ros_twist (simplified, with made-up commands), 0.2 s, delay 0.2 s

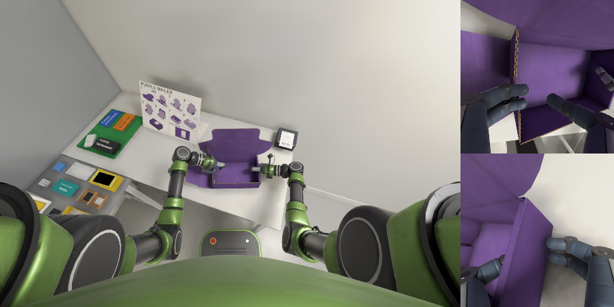R 516 -149 26, 48 52 -71, 29 -86 -43, 30, tips 0 -25 129, 12 21 131, -12 23 130. L 473 68 78, 7 -39 -92, -3 -92 39, 26, tips 0 22 129, 12 -20 130, -12 -22 131. Base. Head 0 60. Camera 98 -1 905, 50 0 -87, 0 -100 0

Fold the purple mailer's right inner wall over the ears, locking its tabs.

right_twist: {linear: {x: -0.003, y: 0.010, z: -0.029}, angular: {x: 0.00, y: 0.00, z: 0.00}}
right_gripper: {position: 0.026}
right_thumb: {thumb_x: 0.000, thumb_y: 0.000, thumb_z: 0.000}
right_index: {index_x: 0.000, index_y: 0.000, index_z: 0.000}
right_middle: {middle_x: 0.000, middle_y: 0.000, middle_z: 0.000}
left_twist: {linear: {x: -0.002, y: 0.001, z: 0.001}, angular: {x: 0.00, y: 0.00, z: 0.00}}
left_gripper: {position: 0.029}
left_thumb: {thumb_x: 0.000, thumb_y: 0.000, thumb_z: 0.000}
left_index: {index_x: 0.000, index_y: 0.000, index_z: 0.000}
left_middle: {middle_x: 0.000, middle_y: 0.008, middle_z: -0.002}
cmd_vel: {linear: {x: 0.000, y: 0.000}, angular: {z: 0.00}}
head: {pan: 0.00, tilt: 0.00}
